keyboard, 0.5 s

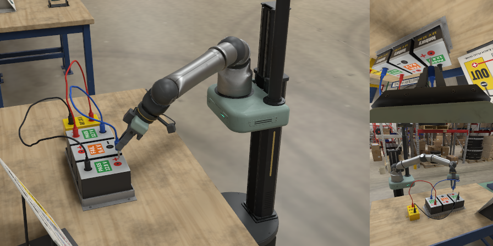R -193 805 1400, -61 79 1, -2 0 -100, 16. Base. Camera 1824, 0 46 89, 100 0 0

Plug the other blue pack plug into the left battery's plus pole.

> a5 f7 s1 q1 j2 x16
